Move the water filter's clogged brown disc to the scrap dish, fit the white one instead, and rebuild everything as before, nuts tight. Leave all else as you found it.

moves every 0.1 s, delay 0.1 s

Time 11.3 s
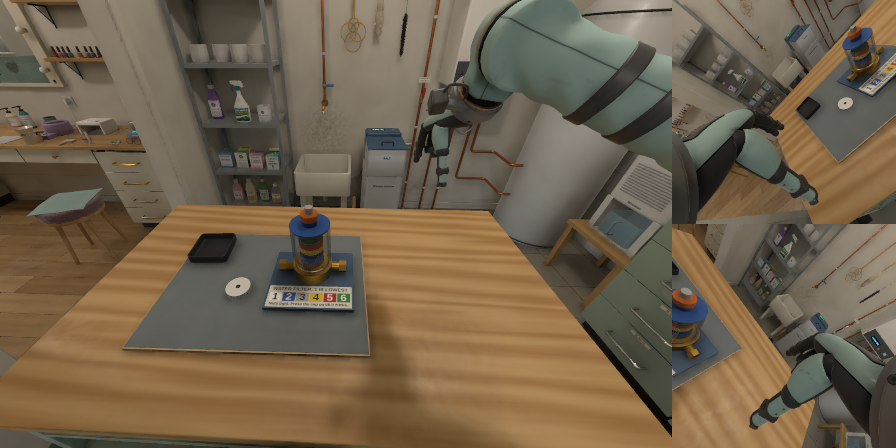C535 R538544353500600500485500599061t513489603i513589604m505536563e598527288 L397540298500600499498499400081t513510603i518411604m503411605e364544229 E501528

Le500508512
Le500509512
R495500499t500504501i500496501 L503500505500502500500t500496501i500504501m500504500e501507516
R481503501500499500500t500510501i500491501 L506503519500507500500t500490501i500510501m500510500
R465508505500497500500t500511501i500488501 L509508536500514500500t500489501i500513501m500512500
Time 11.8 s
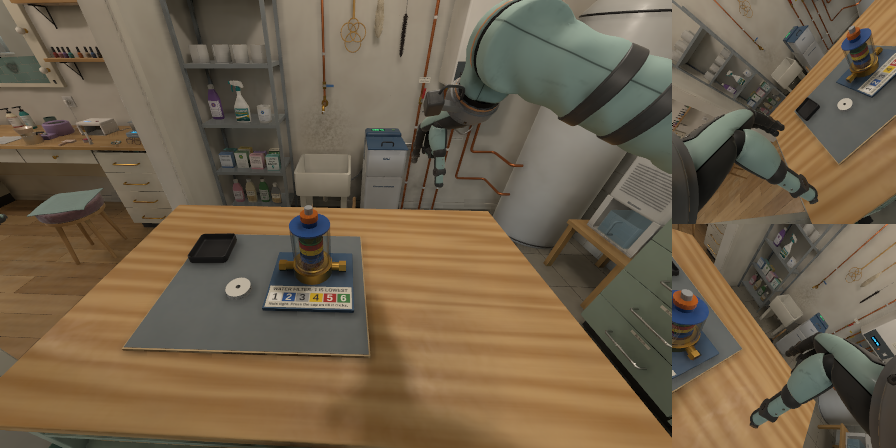C535 R536545354500600500485500599057t513492604i513586605m505536563e597528289 L397540300500600499495499400081t513508604i518414605m503413605e364549236 E501528

R449512508500495500500t500513500i500487500 L511513552501522500500t500488500i500512500m500512500e506494529
R439514509500494500500t500512500i500487500 L512515562501529500500t500489500i500509500m500511500e510499544
R435514510501494500500t500512500i500487500 L512515566502532500500t500490500i500505500m500503500e517514561
R435515509501494500500t500513500i500488500 L515515567502533500500t500499500i500500499m500501500e528523574
R438516507501494501500t500511500i500493500 L517514565502532500500t500495500i500503500m500502500e539521574
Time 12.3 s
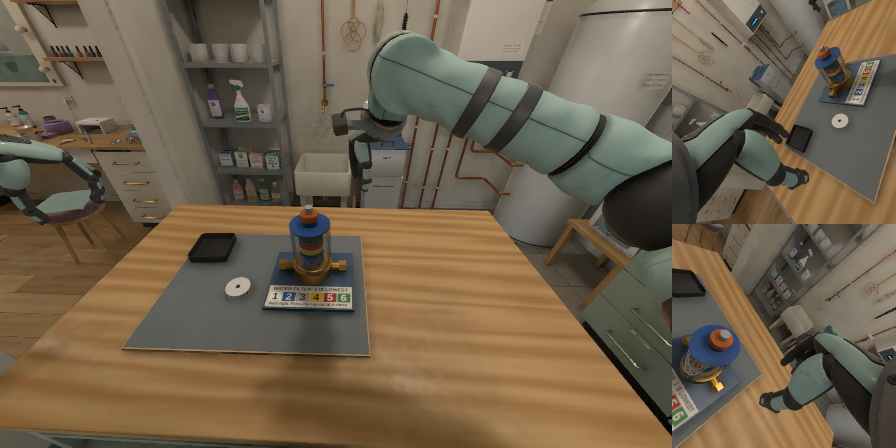C535 R505552359501600499475501597028t513511605i513566605m505536563e576529298 L403548331500600498449499414050t513491605i518429606m503427605e369549255 E501528

R448518505501494501500t500508500i500495500 L516513556502526500500t501478496i500515498m500510498e542513562
R466516503501496501500t500502500i500496500 L514509540502518500500t500499500i500501500m500503500
R482513500501498501500i500498500 L510505524502510501500t500506500
R492507498t501515496i502484496m500500498 L505501511502505501500
R497502498t500501500i500499500m501500500 L502500504
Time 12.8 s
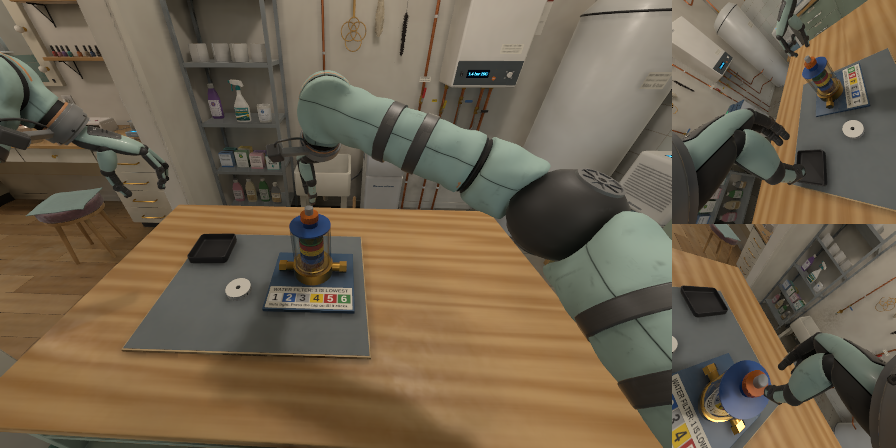C536 R484562361500600499468501595015t513519605i513558605m505536563e555534301 L409554355500600499422500438044t513488604i518432605m503431605e387553283 E501528

Rt501516496i501486496m500500499 L501500501
Rt499495501i498507501m500500501
L501499499500500500500
Ri499509502
hold
